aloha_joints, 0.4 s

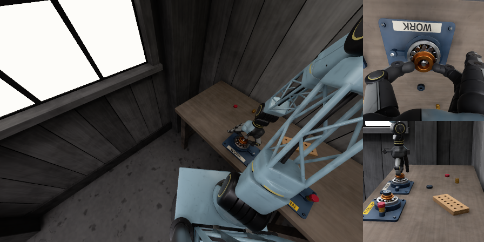R joints 31 20 6 139 -7 21 -63, 429 -185 950, -1 -1 -100, 72 70 -1, 39, tips 0 -32 159, 30 108 170, 0 31 160, -30 95 176. Torso joints 547. Base. Camera 12 210 1689, 58 5 -81, 9 -100 0
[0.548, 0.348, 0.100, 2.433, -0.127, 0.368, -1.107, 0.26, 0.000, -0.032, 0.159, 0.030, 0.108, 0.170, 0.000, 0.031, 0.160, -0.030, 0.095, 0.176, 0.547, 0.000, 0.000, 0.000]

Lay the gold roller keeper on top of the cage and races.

[0.537, 0.387, 0.088, 2.437, -0.140, 0.324, -1.094, 0.16, 0.000, -0.028, 0.157, 0.030, 0.109, 0.170, 0.000, 0.025, 0.158, -0.030, 0.095, 0.176, 0.548, 0.000, 0.000, 0.000]
